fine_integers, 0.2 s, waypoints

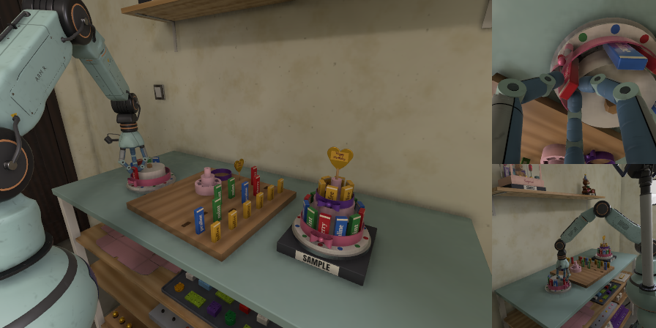R 446 306 940, -2 -2 -100, 100 2 -2, 16, tips 0 -22 147, 10 8 144, -11 7 144. Base. Camera -73 -555 1286, 79 51 -34, 55 -84 0
44571,30649,94046,22022,22398,-451,1569,0,-2168,14657,1012,764,14437,-1085,747,14417,0,0,0

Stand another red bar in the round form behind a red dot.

44579,30668,94066,22021,22397,-448,2987,0,-2368,14657,1954,1193,14613,-1941,1172,14591,-1,0,0
